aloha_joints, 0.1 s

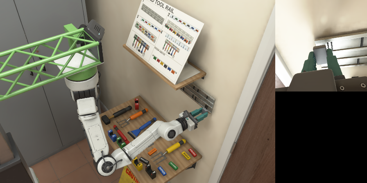R joints -70 -35 80 115 8 -13 -154, 838 -283 399, 100 -6 6, 6 100 0, 27. Torso joints 595. Base. Camera 54 -841 1375, 41 61 -68, 83 -56 0
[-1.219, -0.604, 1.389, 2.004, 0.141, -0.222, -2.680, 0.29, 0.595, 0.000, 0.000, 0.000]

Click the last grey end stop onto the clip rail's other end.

[-1.272, -0.581, 1.428, 1.946, 0.031, -0.176, -2.595, 0.00, 0.594, 0.000, 0.000, 0.000]
